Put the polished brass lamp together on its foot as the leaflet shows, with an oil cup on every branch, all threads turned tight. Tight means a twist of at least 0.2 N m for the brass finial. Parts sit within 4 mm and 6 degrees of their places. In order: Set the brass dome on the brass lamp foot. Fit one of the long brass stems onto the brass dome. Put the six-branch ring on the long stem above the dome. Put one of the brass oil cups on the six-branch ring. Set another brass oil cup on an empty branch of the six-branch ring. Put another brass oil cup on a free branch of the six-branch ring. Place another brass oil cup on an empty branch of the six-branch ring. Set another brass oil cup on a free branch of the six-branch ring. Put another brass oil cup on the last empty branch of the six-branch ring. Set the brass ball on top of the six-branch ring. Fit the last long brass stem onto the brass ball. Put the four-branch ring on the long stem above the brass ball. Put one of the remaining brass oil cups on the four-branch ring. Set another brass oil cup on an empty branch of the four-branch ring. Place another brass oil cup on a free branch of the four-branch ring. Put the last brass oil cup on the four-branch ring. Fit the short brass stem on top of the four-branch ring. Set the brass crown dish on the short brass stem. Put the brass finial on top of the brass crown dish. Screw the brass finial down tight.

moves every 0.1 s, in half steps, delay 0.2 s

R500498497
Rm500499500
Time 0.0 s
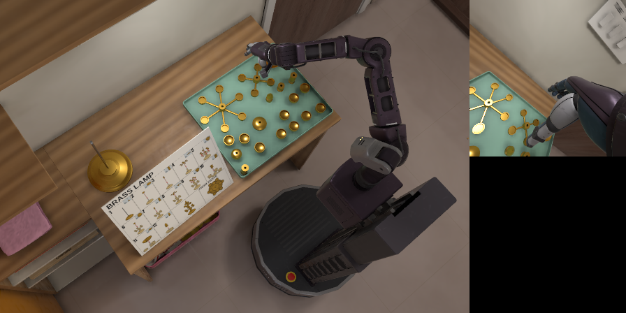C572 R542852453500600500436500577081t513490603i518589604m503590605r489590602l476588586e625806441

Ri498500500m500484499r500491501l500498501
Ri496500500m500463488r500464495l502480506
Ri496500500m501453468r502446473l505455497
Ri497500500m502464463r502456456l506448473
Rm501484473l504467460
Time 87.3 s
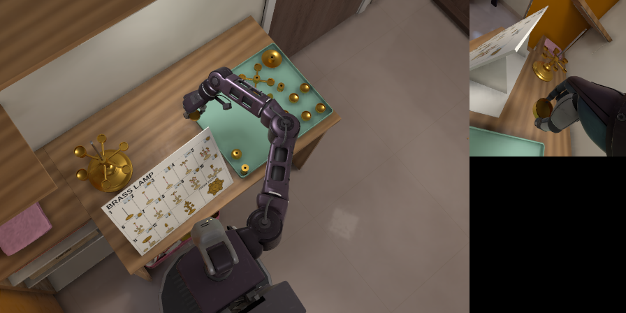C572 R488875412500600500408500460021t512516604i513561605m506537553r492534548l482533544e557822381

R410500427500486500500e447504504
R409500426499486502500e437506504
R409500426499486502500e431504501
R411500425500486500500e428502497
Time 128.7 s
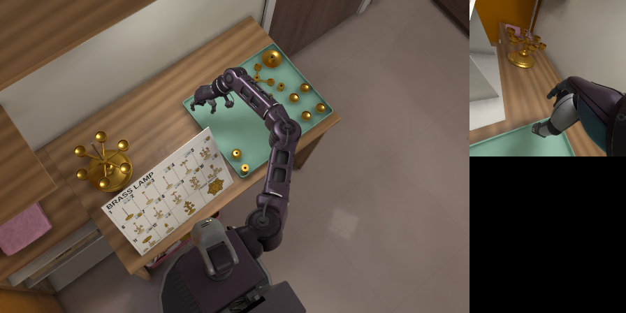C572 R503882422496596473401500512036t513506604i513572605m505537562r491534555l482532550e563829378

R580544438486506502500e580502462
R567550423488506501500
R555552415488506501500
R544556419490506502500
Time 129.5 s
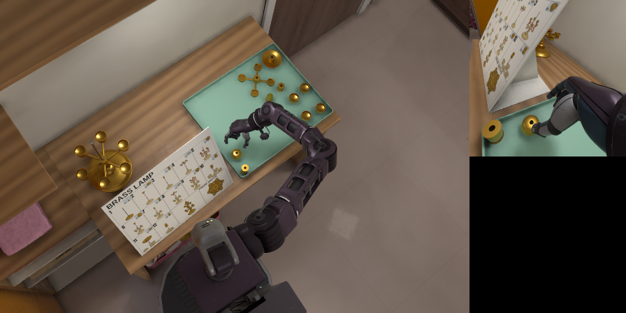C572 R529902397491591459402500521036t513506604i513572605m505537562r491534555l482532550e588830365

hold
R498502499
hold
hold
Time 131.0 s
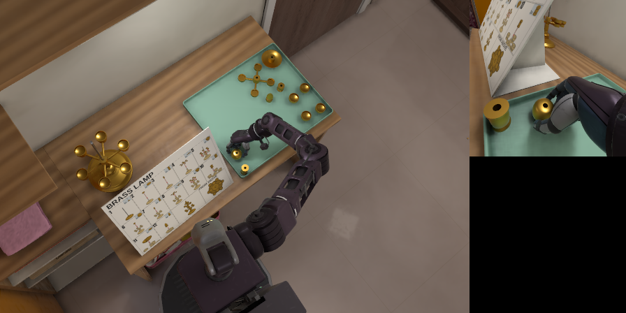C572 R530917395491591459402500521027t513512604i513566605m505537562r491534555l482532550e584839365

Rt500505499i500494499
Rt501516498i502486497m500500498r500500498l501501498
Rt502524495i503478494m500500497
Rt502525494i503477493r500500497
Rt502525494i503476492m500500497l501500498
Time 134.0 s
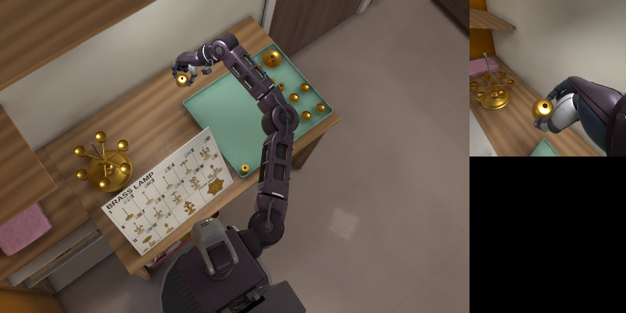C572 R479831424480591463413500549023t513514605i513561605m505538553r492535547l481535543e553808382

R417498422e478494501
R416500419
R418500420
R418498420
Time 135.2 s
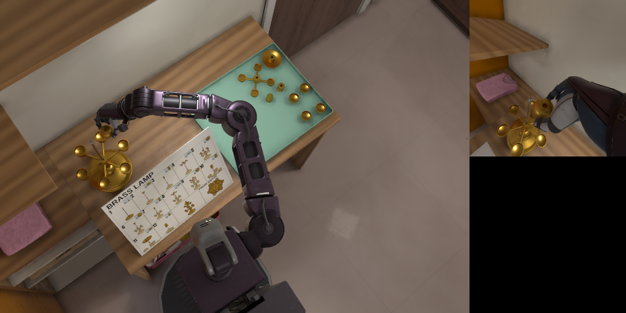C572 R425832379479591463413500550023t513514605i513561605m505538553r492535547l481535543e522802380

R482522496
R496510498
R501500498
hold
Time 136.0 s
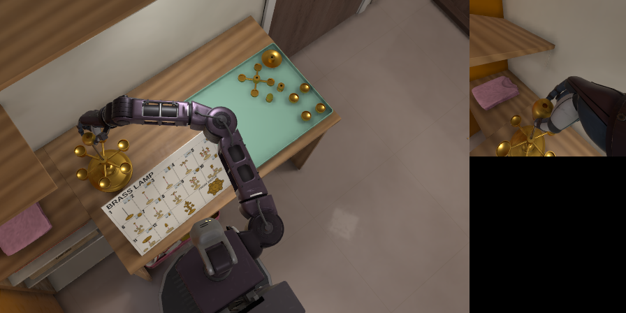C572 R414837376478591464414500551023t513514605i513561605m505538553r492535547l481535543e511805376

R501518498
R501534498
R501554498
R499576497
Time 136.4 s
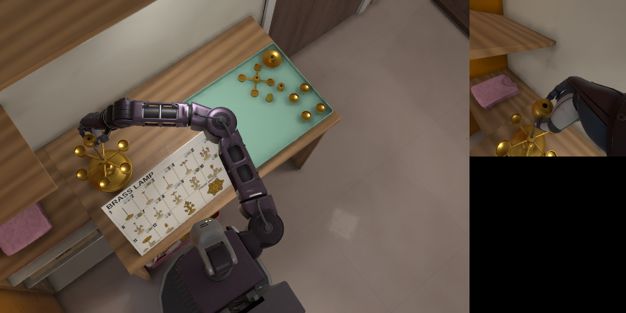C572 R414842376478591464414500551023t513514605i513561605m505538553r492535547l481535543e511806376

R499590497
R499598497500502500500
R501600498t504525493i502477493r500501500e496552494
R501596498e493550490
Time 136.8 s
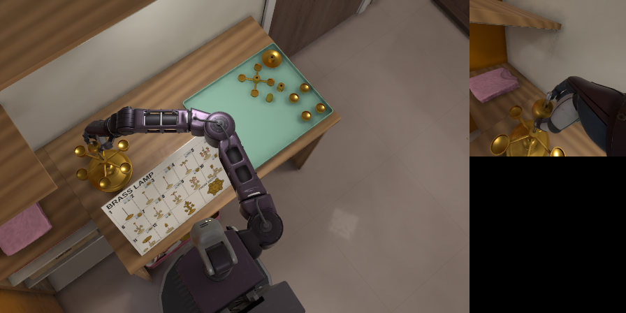C572 R414859376478591464414500551023t513514605i513561605m505538553r492535547l481535543e511814376

R501590498e493550488
R499570497e493540488
R499548497t501519496i503482496e495526491
R499522497t500506499i501494499
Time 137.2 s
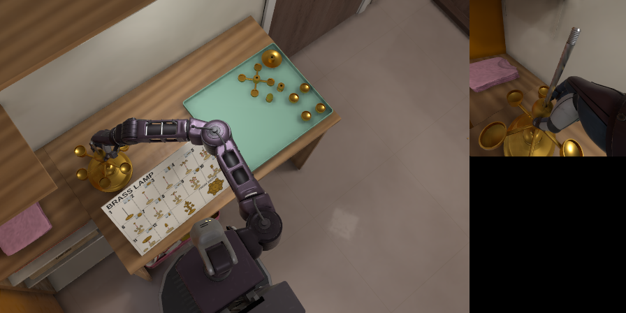C572 R414879376478591464415500552023t515514605i512561605m505538553r492536547l481535543e510825374

R499510497t500499500i500501500
Rt500497500i500503500
Rt500496500i500505500
Rt499493500i501510500m500499504r500499504l500499503
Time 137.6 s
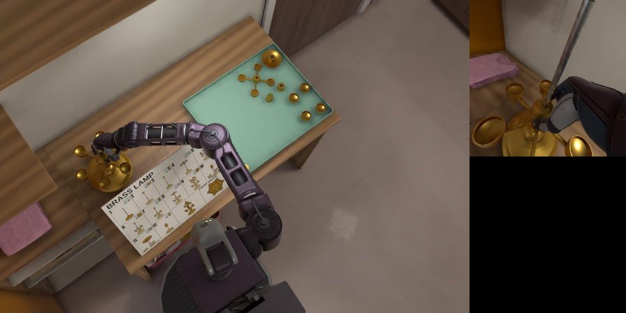C572 R414883376478591464415500552026t515512605i512562605m505538553r492536547l481535543e509829373

Rt498495500i501507500m500499506r500499503
Rt498498500m500499506r500498506l501498505
Rm500500505r500500503l500500503
R503488504t499501500r500501503
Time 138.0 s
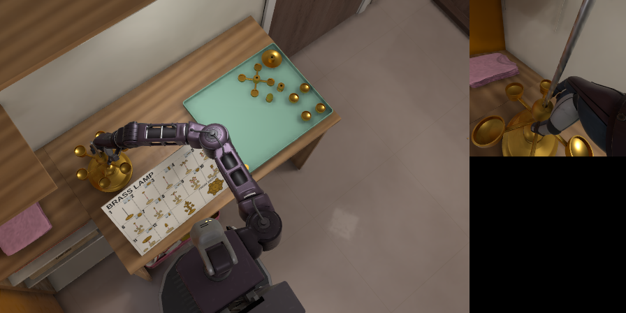C572 R414884376478591464415500552035t514506605i513571605m505537558r492535550l481534545e509829373

R509470513m500500502r500500502l500500501
R523460531t500505500i500495500r500499503l501499502
R543460551m500500501l501499502
R563468563500502500500t500504500i500495500
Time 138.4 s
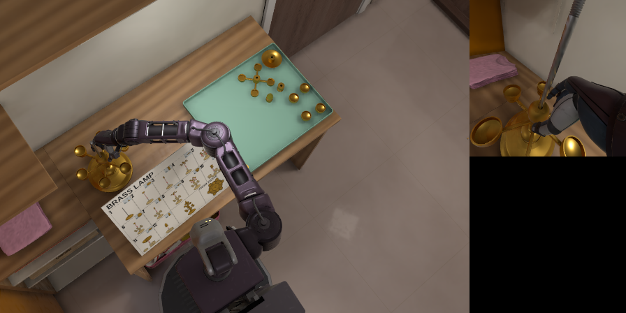C572 R415880378478591464415500552034t513507605i513571605m505537562r492535554l481534548e510828374

R584480561500504500500t500504500i500497500
R595490551500506500500t499502500i500497500e586490525
R601494547500506500500t500510499i501489499m500500499r500500498l500500499e593490519
R603496544500506500500t500504500i500496500m500500499r500499500l500499500e592496512
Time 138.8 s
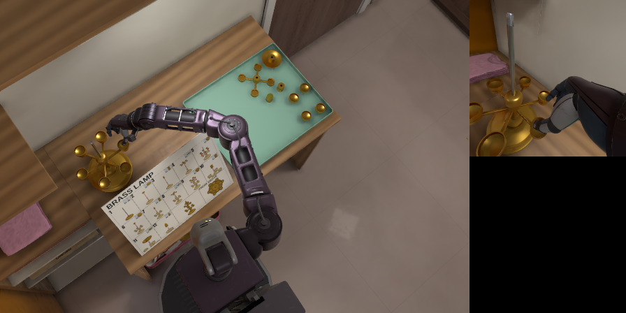C572 R432874393477591465416500555026t513513605i513565605m505537562r492534556l482533550e527825380

R603498544498506499500t499500500i500502500m500500501l500500501e590498505
R603498544498508499500t499497500m500500501r500500501l500500501e589496499
R601496543500508500500t500497500e584496495
R601496543500506500500e579498491
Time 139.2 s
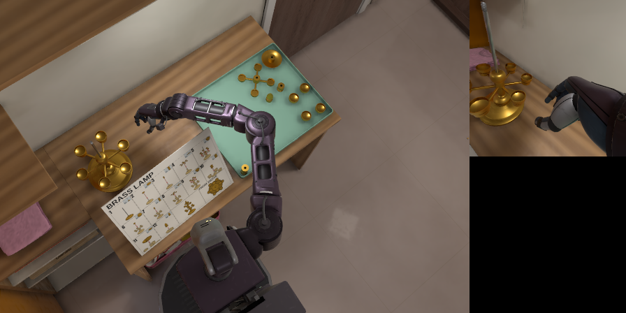C572 R454874403475591466419500559022t512515605i513563605m505536562r492533555l482533550e546824382

R602496546500506500500e575498486
R601498545500506500500
R601498545500508500500
R602498541498508499500
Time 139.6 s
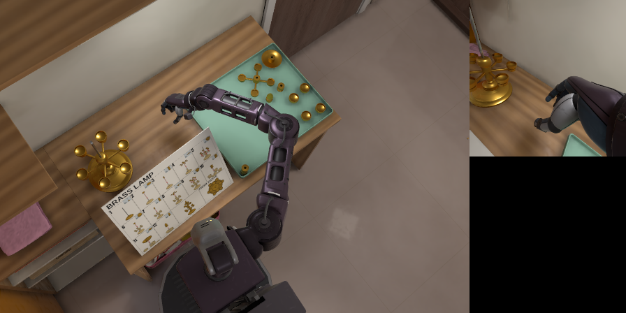C572 R475873413473591468422499563024t513514604i513564605m505537562r492534556l482533550e562823380

R606500538498508499500
R605510529501508498500
R608518519501508498500
R604528504500508500500
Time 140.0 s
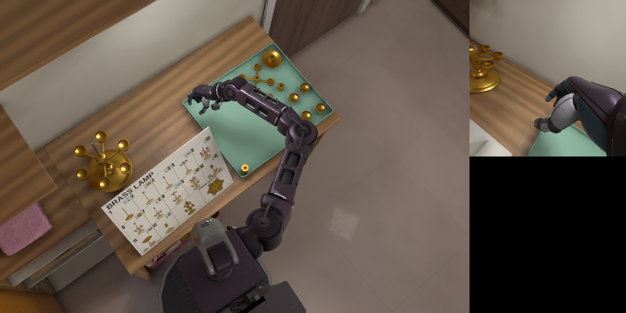C572 R494874421471590468426500567024t513514604i513564605m505537562r492534556l482533550e571823376

R600540489500508500500
R594550473500508500500
R584554462500508500500
R567550461500506500500
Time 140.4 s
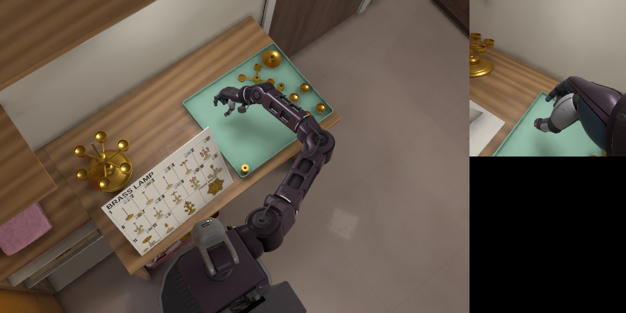C572 R516881422470591471430500571024t513514604i513564605m505537562r492534556l482533550e584824370

R547540467500504500500
R526524477
R510510489499502497500
hold
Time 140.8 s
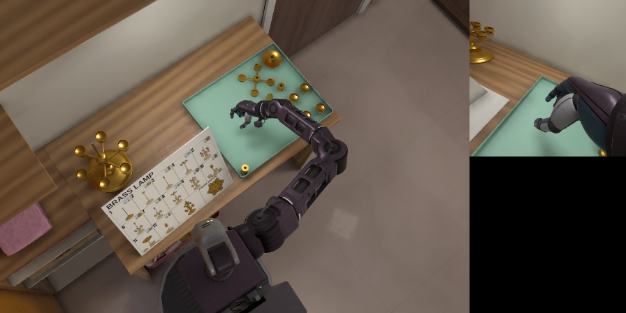C572 R530891415468591472433499574024t513514604i513564605m505537562r492534556l482533550e594823362

R498500499500500500500
hold
hold
hold
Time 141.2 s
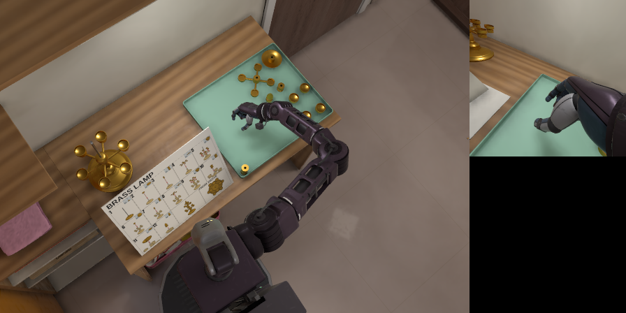C572 R530891415469591472433500574024t513514604i513564605m505537562r492534556l482533550e594823362

hold
R496498498
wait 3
B497503498
B489510494
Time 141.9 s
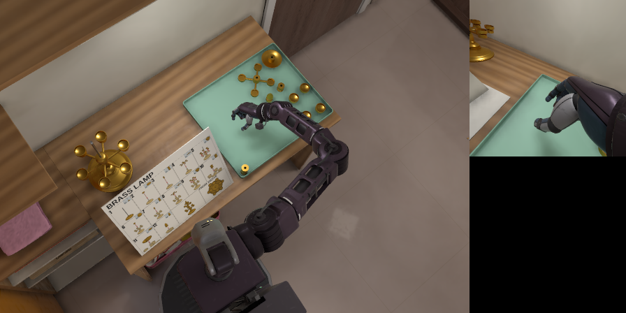C572 R530891415468591472433500574024t513514604i513564605m505537562r492534556l482533550e594823362

B477521488
B467530483
B462535480
B461536480
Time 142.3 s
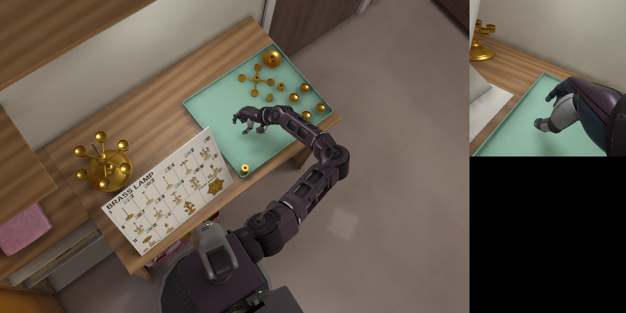C572 R532892409468590472434500575024t513514604i513564605m505537562r492534556l482533550e595823354

B465533482
B473525486
R499504504 B483515491
hold
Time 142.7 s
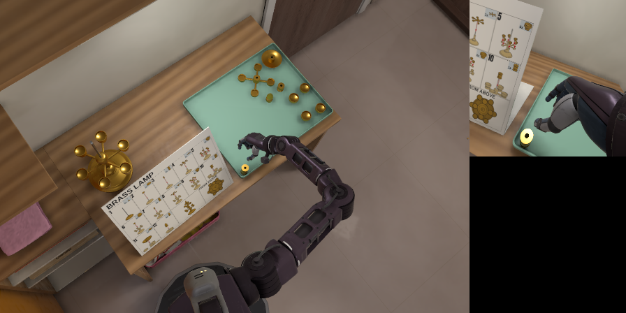C572 R536891382466591475439499580024t513514604i513564605m505537562r492534556l482533550e596823323

hold
hold
hold
hold
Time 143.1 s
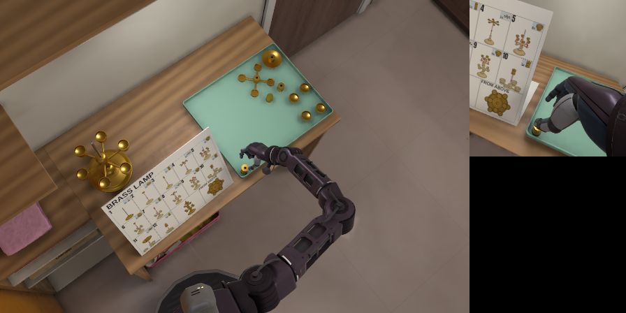C572 R537892379466591475440500580024t513514604i513564605m505537562r492534556l482533550e596824320

hold
hold
hold
R500512500500502500500
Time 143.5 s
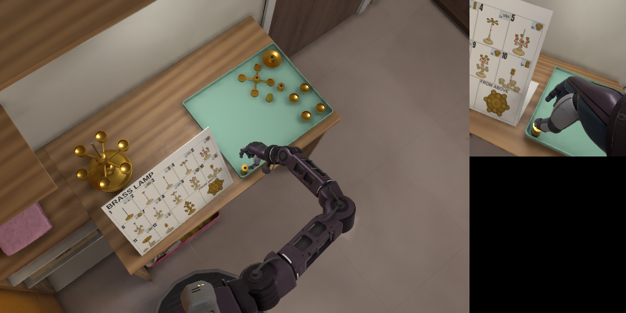C572 R537891379466591475440500580024t513514604i513564605m505537562r492534556l482533550e596823320

R502528501
R502544501500502500500
R502552501
R501548498
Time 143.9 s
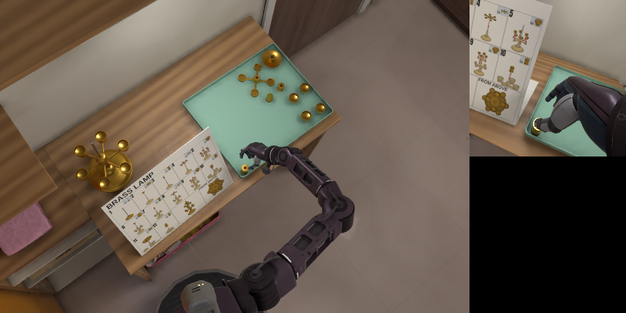C572 R537895379466591475441500581024t513514604i513564605m505537562r492534556l482533550e595826321

R499534497
R499516497
hold
hold
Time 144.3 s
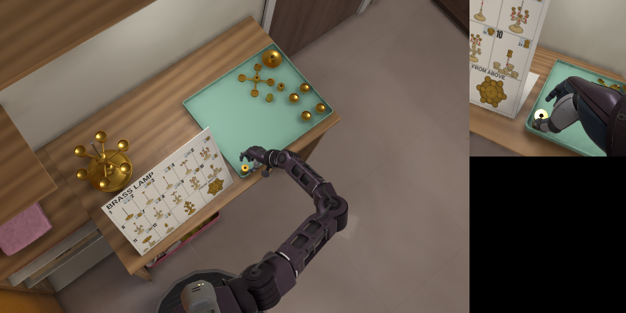C572 R538904379465590475441500581024t513514604i513564605m505537562r492534556l482533550e593830322

hold
hold
R498520499
R498542499501502498500t500506500i500495500
R499548497
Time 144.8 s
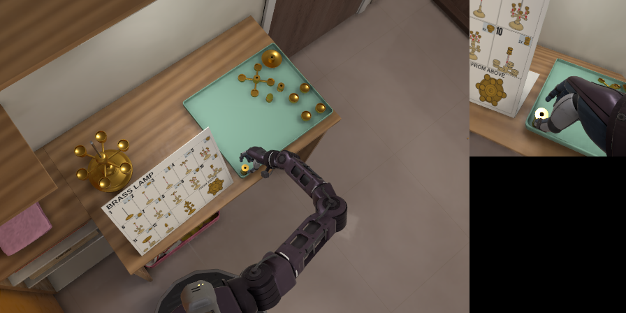C572 R538906379466591475441500581024t513514604i513564605m505537562r492534556l482533550e592832322

R498538499500500500500i500495500
R499522497t500505500i500495500
R499508497t500501500i500495500
Rt500499500i500495500
